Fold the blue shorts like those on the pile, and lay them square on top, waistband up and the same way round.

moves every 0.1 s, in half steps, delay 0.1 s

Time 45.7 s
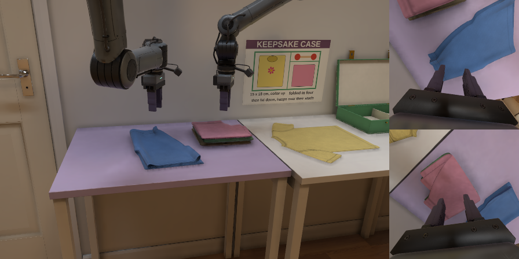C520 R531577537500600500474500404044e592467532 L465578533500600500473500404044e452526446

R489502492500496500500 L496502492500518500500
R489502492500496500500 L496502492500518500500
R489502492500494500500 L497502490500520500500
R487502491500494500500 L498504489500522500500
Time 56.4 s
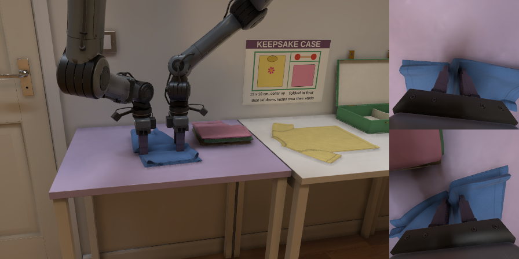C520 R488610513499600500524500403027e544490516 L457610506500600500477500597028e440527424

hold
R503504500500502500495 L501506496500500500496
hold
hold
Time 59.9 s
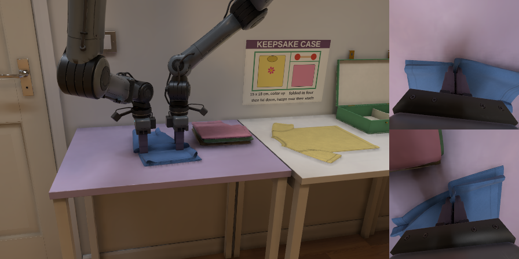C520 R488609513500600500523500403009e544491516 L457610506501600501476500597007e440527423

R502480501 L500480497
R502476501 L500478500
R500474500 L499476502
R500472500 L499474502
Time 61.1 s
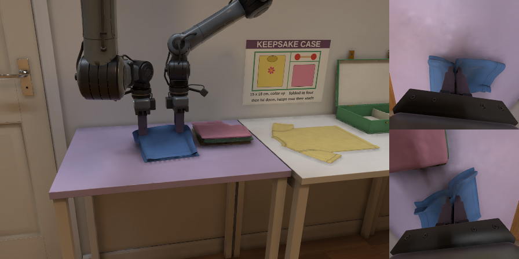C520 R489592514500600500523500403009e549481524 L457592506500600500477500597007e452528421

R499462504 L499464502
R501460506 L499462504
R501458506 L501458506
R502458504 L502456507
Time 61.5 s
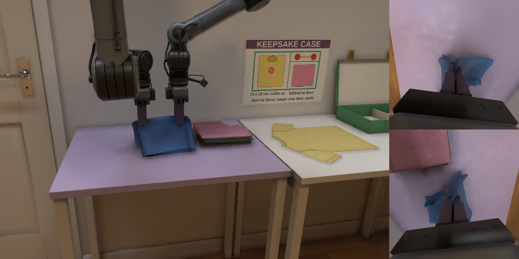C520 R488583515500600500523500403009e551476527 L457583507500600500477500597007e460528421

R501456506 L502456507500500500500
R502454507503500500500 L501456508
R504456508 L503456510
R504458508 L504458511502500501500
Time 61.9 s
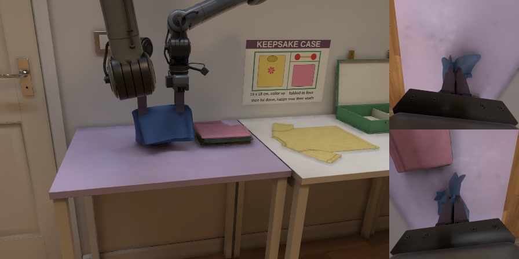C520 R489573516500600501523501403009e553471530 L457574509500600500477500597007e467527423

R504460511 L504462511e502500507
R506464512502500501500 L504464511502500501500e492502504
R509466514 L509466514e490502507
R513468517503502500500 L513468519502502501500
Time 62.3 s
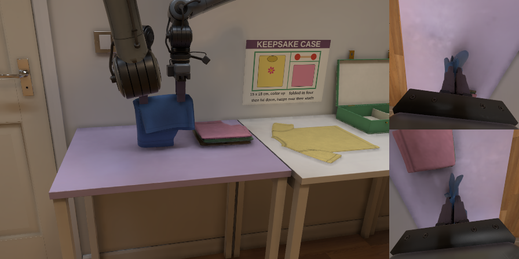C520 R490564518499600502523502403009e555466532 L458565511499600501477499597007e469527425

R519470524503502500500e517472510 L518470523503502502500
R525470526503500500500e526468512 L525470526504500501500e493502522
R530472530504500501500e530462513 L532472531e487502525
R533474532e532458511 L532476534504500501500
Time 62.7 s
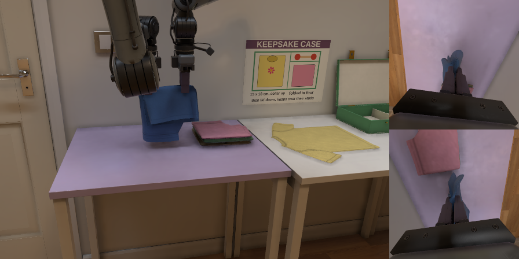C520 R494558523499600504523504403009e560460534 L463558516499600504478496597007e468527429

R535480533503500500500e536466509 L534482535
R535484533504500501500e535474506 L535486533504502501500
R533490532504502501500 L533492532
R532496531 L531496533503500500500
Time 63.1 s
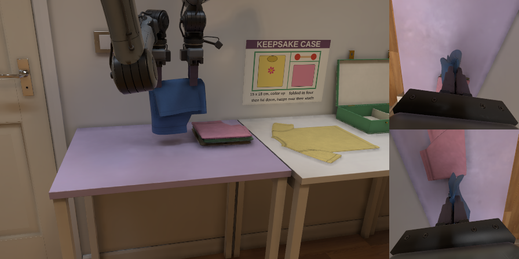C520 R501553530499600507523507403009e567452536 L470553523498600506478493597007e466527436

R529500531502500501500 L531498533504500501500
R529500531504500501500 L529500531
R530500530504502501500 L529500531503502500500
R530500530504502501500 L529500531504502501500
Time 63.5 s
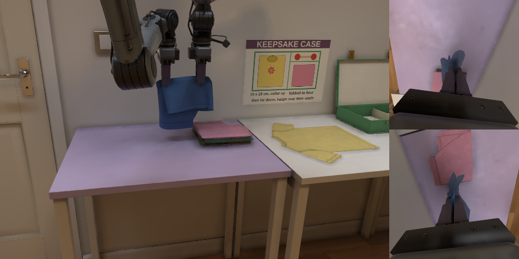C520 R508552537498600509522510403009e574451537 L477553531497600508479491597007e465526443

R531500533 L530500530
R529500531503500502500 L527500530503500500500
R529498531 L529500531503500500500
R527498530503500500500 L529500531504502501500
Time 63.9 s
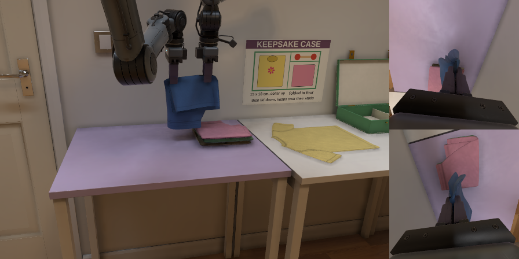C520 R514553544497599512521512403009e582450536 L483553538497599511479489597007e464525449

R527498530503502500500 L526500532
R526500529504502501500 L526500529
R527500530 L529500529503500500500
R527500530 L526500529504500501500
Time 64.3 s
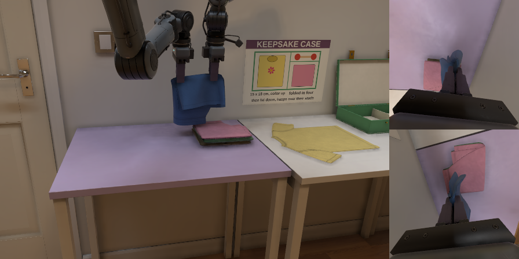C520 R520552551497599514520514403009e587450536 L489553544497599512480487597007e464522456

R526500529502500501500 L524500528
R525498526504500501500 L524498528503502500500
R525498526 L526498529503502500500
R524500528 L524500528
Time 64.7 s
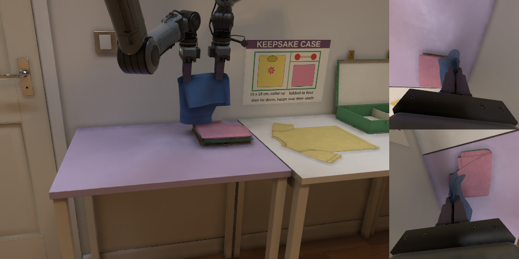C520 R526552557497599516520516403009e592449535 L495553551497599515481485597007e464520462

R524500528502502501500 L523500527502500501500
R524500525 L524500525504500501500
R521500523503500500500 L522500524
R521498523503500500500 L519500524
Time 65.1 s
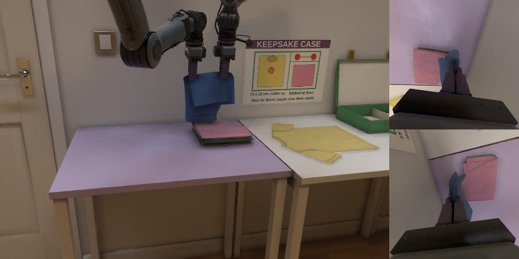C520 R531553563497599517520517403009e596449534 L500553557496599516481483597007e465517469

R521498523 L519500524503502500500
R519500521502500501500 L519500521
R517500520 L517498520502500501500
R520498520502502501500 L519498519502500501500
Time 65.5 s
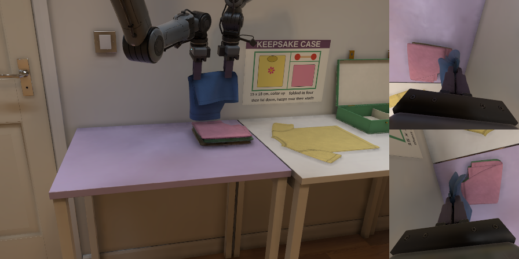C520 R536552568497598518520519404009e599448533 L504554562496598518481482597007e466513474

R517498520 L517500520
R515500516503500500500 L514502518
R509500512 L507500510
hold
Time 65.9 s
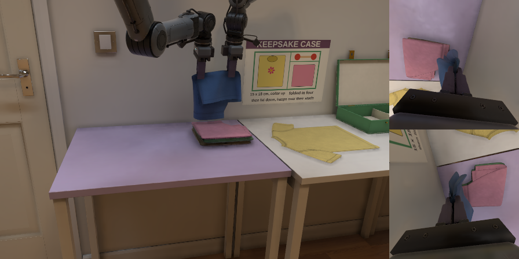C520 R539552572496598519519520404009e601448532 L508554566496598518481482597007e468510478

hold
hold
hold
L500498500502500501500
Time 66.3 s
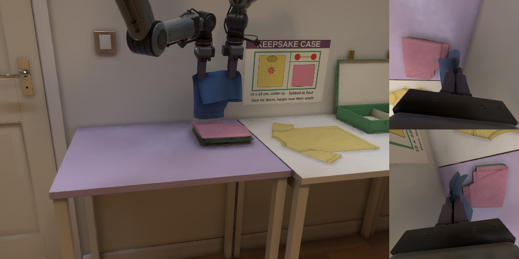C520 R540552573497598520519520404009e601448532 L508554567496598518481481597007e468510478

hold
L500500500
hold
hold
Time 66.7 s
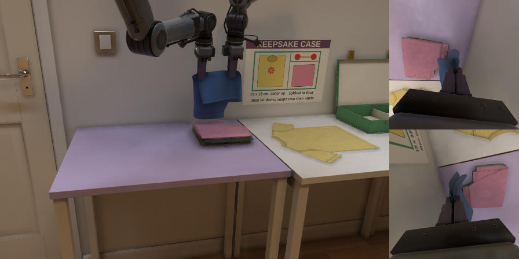C520 R540552573497598520519520404009e601448532 L508553566496598519481481596007e468510478

hold
hold
hold
hold
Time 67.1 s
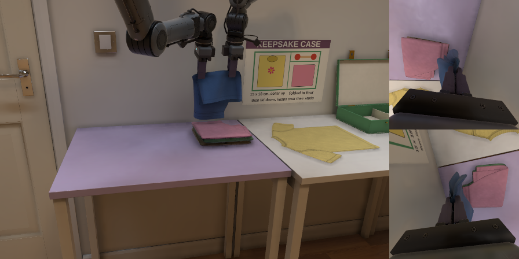C520 R540552573497598520519520404009e601448532 L508553566496598519481481596007e468510478

hold
hold
hold
hold
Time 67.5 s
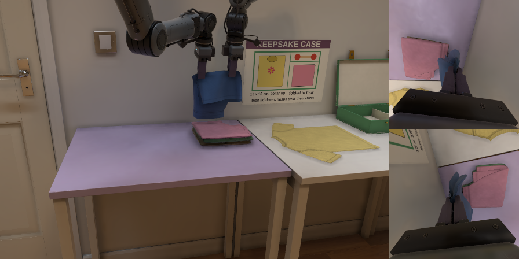C520 R540552573497598520519520404009e601448532 L508553566496598519481481596007e468510478

hold
hold
hold
R498506499503502502500 L496502502507500500500
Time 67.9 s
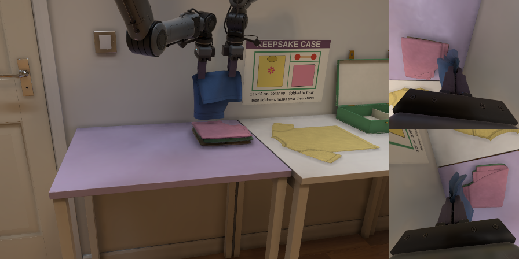C520 R540552573497598520519520404009e601448532 L508553566496598519481481596007e468510478

R496512499508502503500 L494504505512500501500
R493514500510500503500 L492510501512500501500
R495510504512500504500 L493510502513500502500
R494512501512500504500 L493512500513500502500
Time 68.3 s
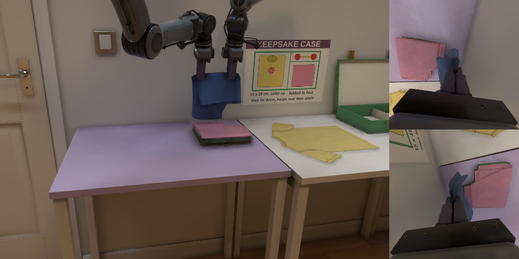C520 R539555573495597524518525405009e602450532 L507554567495597525482474595007e464511477

R496512499513500502500 L496512499513500502500
R498512499514500501500 L496512499513500502500
R500510497516500502500 L498510499515500503500
R500510493515500503500 L502510494515500503500
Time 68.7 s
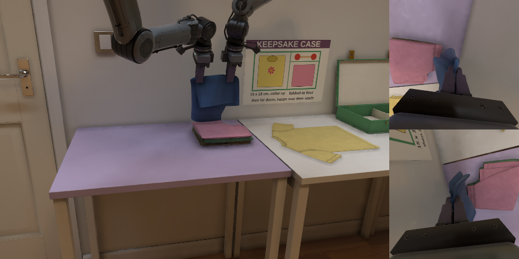C520 R538557573493594534518535408009e604452531 L506557567493593535482465592007e458513475

R504510488515500503500 L504510488516502502500
R505512484515500503500e513506492 L502510484514502501500
R503512482513500502500 L501512481513500502500e467506491
R502510484513500502500 L505512484513500502500
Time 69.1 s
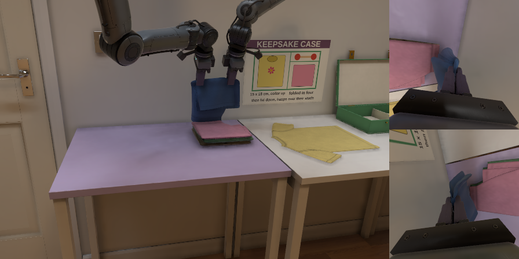C520 R538560570491589544517545412009e607454529 L507559565492589545484454587007e450514474

R503512482515500503500 L503512485513500502500
R502512487515500503500 L502512487515500503500
R504512488513500502500 L502514487513500502500
R502514487513500502500 L502514487513500502500
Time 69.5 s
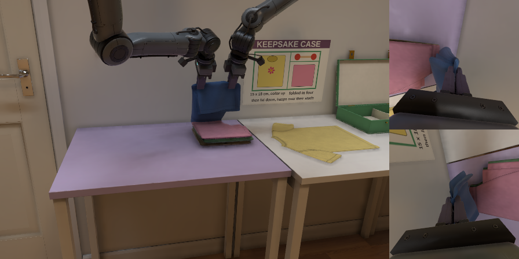C520 R539562567489584553516554418009e609457528 L508562561490583554485445582007e443514475

R503514485513500502500e511522488 L502514487513500502500
R502514487510500503500e515524486 L502514487512500501500
R502512487510500503500e511520488 L504512488510500503500
R504512488513500502500e506516492 L504512488510500503500
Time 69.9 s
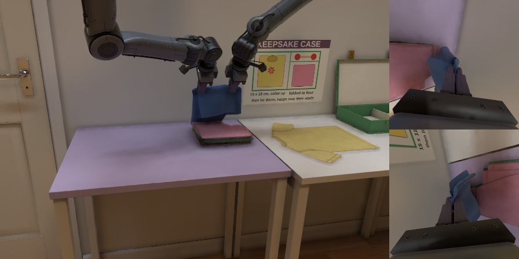C520 R540565564488579561515562423009e612461526 L508565558488578562485437576007e438510478

R504512488512500501500e505516494 L503512490512500501500
R503512490510500503500e501516496 L501514488509500502500
R503512490510500503500e497514498 L503512490509500502500
R503510490509500502500e493512500 L504510491509500502500
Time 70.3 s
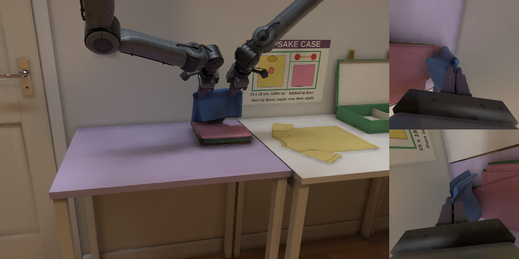C520 R540568561487573567513568428009e613465524 L509568556487572568486431571007e436507481

R502510491509500502500e493512500 L502510491509500502500
R502510491509500502500e489512502 L502510491509500502500
R502508491509500502500e488510503 L502510491508500503500
R502506494506500502500e488510503 L502508494506500502500
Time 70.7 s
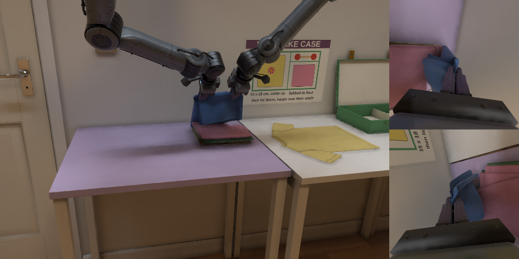C520 R541571559486568572513573433008e611468524 L510571553486568572487426566007e437504485

R502506494506500502500e492510501 L502506494504500501500
R501504496
L500500500503500500500
hold
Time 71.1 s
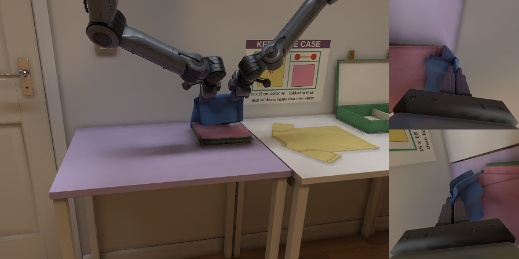C520 R541572557485565574512576436008e609470524 L510572552486565575488424564007e438503486

L500500500
hold
hold
hold
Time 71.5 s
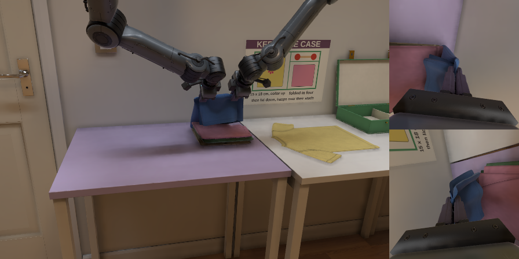C520 R541572558485565574512576436008e609470524 L510572552486564575488424563007e438503487

hold
hold
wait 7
R499500504503500500500 L499500502502500501500
R500500507507500500500e489510502 L499500502506500502500
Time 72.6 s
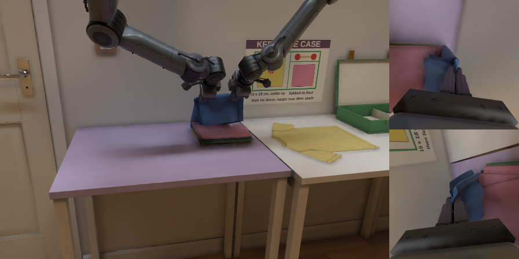C520 R541572558485565574512576436008e609470524 L510572552486564575488424563007e438503487

R500500507512500501500e484516501 L499500502509500502500
R500502503512500501500 L498500503510500503500
R499500504513500502500e475518504 L499500504512498504500
R499500504513500502500e478524499 L499500504513498502500
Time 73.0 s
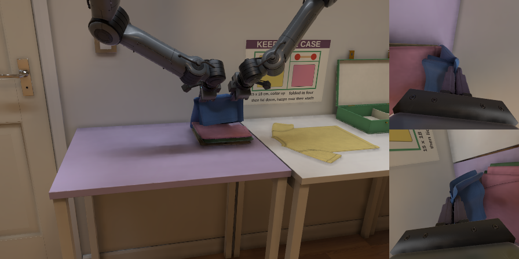C520 R541572559485560579512580441008e606473525 L510572553485560579489420559007e440501489

R500502503513500502500e480532493 L500502503513500502500
R499500504515500503500e484540488 L499502502513500502500
R500502503515500503500e483544485 L500500503515500503500
R502502501518500503500e477546483 L500502500515500503500
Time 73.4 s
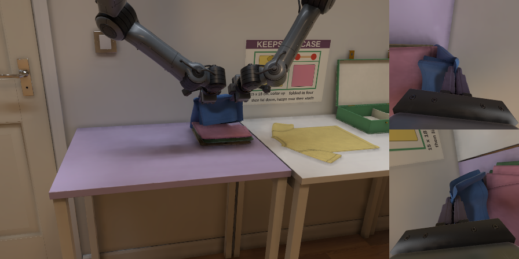C520 R541572560484552584510586449008e602479523 L509572553483551584490414550007e445498492

R500502500519500504500e477550478 L499502502518500503500
R500504500520502503500e481554471 L498504499519500504500
R500506497520502503500e487560463 L500506497519500504500
R501508496519500504500e505562449 L500506497520500503500
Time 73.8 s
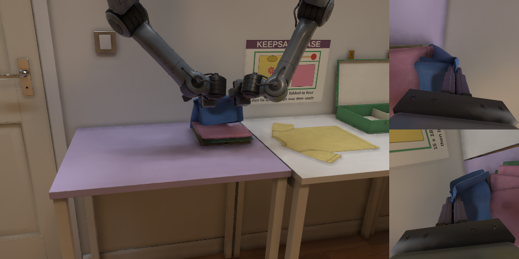C520 R541573560483539590507592461008e598490519 L510573553482539590493408539007e452496495

R502508494515500503500e514550451 L502506494516500502500
R506506492509500502500e512532464 L503506492
R504506491e509518477 L502508491
R503506490e510514480 L501508488
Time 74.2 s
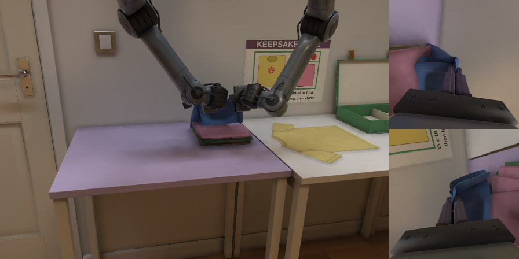C520 R541575558482529594505596471008e600500509 L510574552482529594494404529007e459496494

R503506485e511514478 L505506484
R505506484e511514478 L505506484
R505506484e511514478 L505508484e508492506
R503506485e510512480 L503508485e508484513
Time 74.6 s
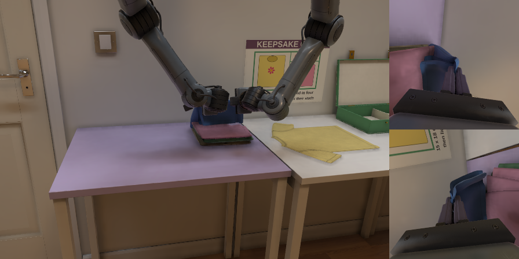C520 R542576555482529594505596472008e603504504 L511576549482530594494404529007e461497493

R504506488e507512483 L503504490e506488509
R503508490e506510482 L503506490e504498501
R503508490e505510484 L501506488e506500499
R503506490e505510484 L501506488e506500499
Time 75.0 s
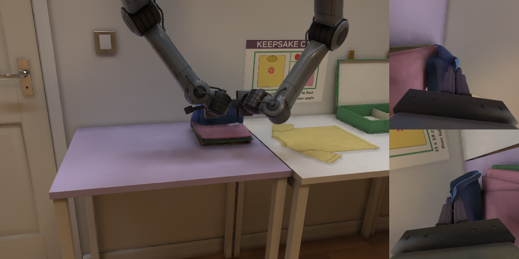C520 R543578553482529594505596472008e604506501 L511578546482529594494404529007e462495495

R503506490e506510485 L502506491e506502499
R503506490e505510484 L503506492e506502499
R502506491e505508484 L502506491e507502498
R503506492e503508485 L502506491e505502496
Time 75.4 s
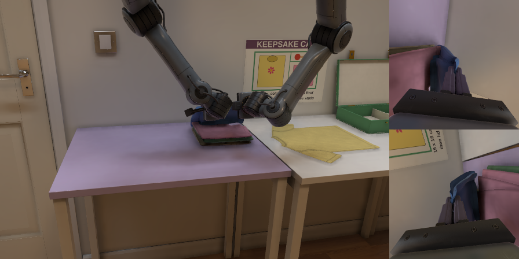C520 R543579550482529594505596472008e606508497 L512579544482529594494404529007e463495494

R503506492e505508486 L500506493e504504498
R502504494e505508486 L502504494e504502498
Le504502498
hold
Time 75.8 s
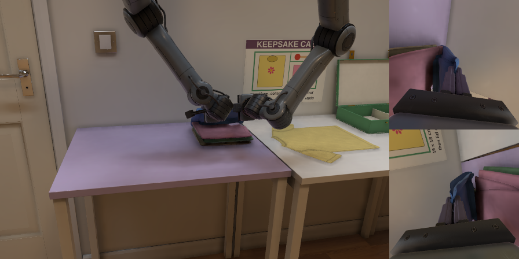C520 R544580549482529594505596472008e607509494 L512580543482529594494404529007e464496494

hold
hold
R502500497 L500500497502500501500
R502500494e507506488 L499500494
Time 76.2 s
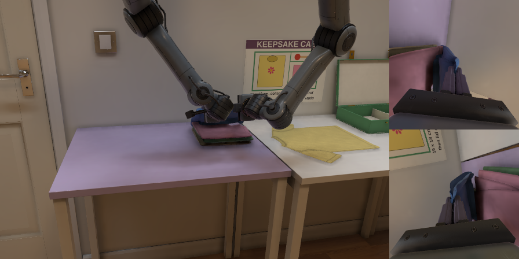C520 R544580549482529594505596472008e607509494 L512580542482529594495404529007e464496494

R503500490e510506483 L502500491
R501498488e509504484 L502498491
R503498490e508504486 L503498490
R503498490498500499500e508504486 L501500488
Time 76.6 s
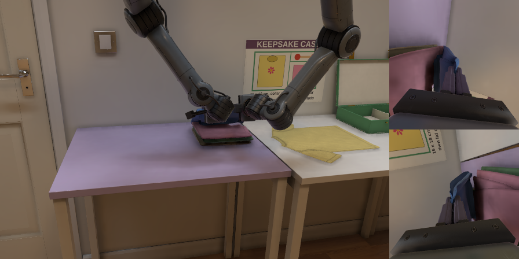C520 R544580547482529594505596471008e608510491 L513580541482529594495404528007e464496493

R504500488e509504484 L502500487
R504500488e509504484 L504500488498500499500
R504500488e506504485 L503500490
R503500490e506504485 L500500490
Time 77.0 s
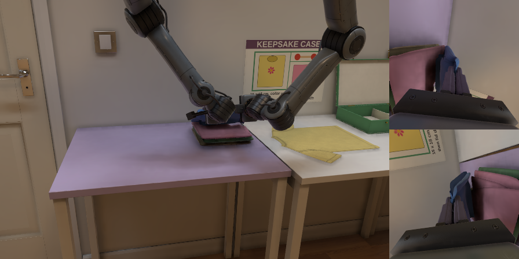C520 R545580544482530594506595471008e611511487 L513580538482530594494405529007e464496494

R502502491e506504485 L502500491
R502502491498500499500e507504488 L502502491
Re506502492
L501500498
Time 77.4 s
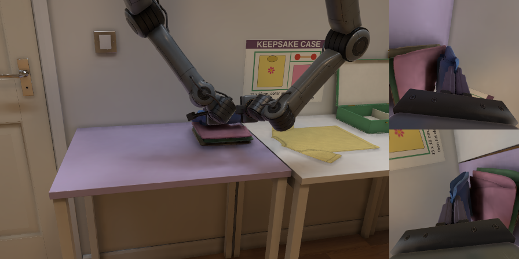C520 R545580542482531593506595470008e612512485 L514580536482530594494405529007e465496493

hold
hold
hold
R502498497 L500500497498498499500
R503498492e504502488 L500500493497498500500
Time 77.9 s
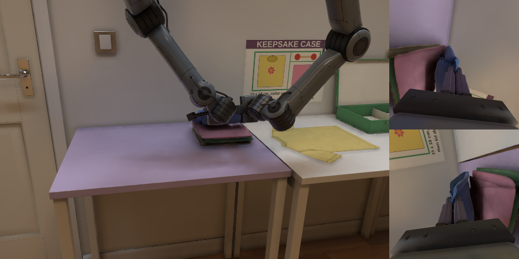C520 R545580542482531593506595470008e612512484 L514580536482530594494405529007e465496493

R503500490499500502500e506504482 L500500490
R501502488e506504482 L501500488
R503500490e505504484 L501500488500500500500
R503500490e505504484 L503500490498500499500
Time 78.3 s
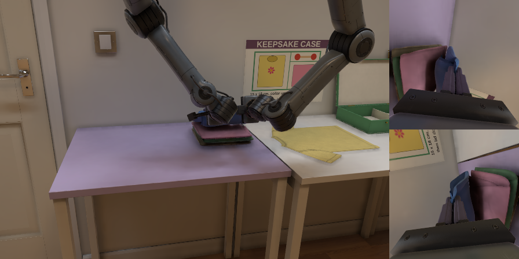C520 R546580540482531593506595470008e614512481 L514580534481531593494405531007e465496493

R503504490e503504482 L503504490
R503510490498500499500e501506481 L502510491
R503512490e500506483 L502512491
R502512491e500506483 L502512491498500499500
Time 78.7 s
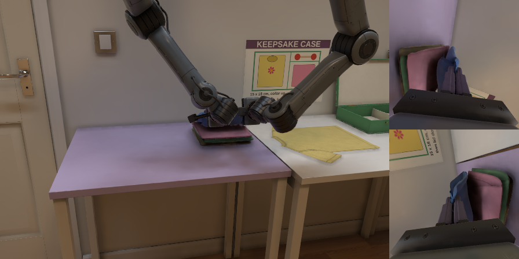C520 R546582538482532593506595469008e614513478 L515582532482532593494405531007e465497492

R502512494499500502500e499506484 L500512493
R502512494e501506486 L501512496499500502500
R504510495e499504484 L502510497
R502510497498500499500e499504484 L501510496
